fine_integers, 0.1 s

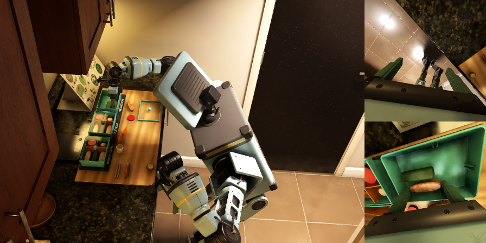R 514 -475 43, 3 16 -99, -21 -97 -16, 81. L 342 318 208, 0 0 -100, 35 -94 0, 110. Base. Camera 519 1207 1446, -17 -72 -67, -98 18 6
51359,-47486,4308,-29633,3120,-221,8128,34243,31751,20777,30920,5506,74,11000,0,0,0

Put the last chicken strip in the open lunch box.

51470,-46963,4183,-29625,3106,-294,7441,34278,31792,20777,30921,5506,68,11000,-10,-4,-1
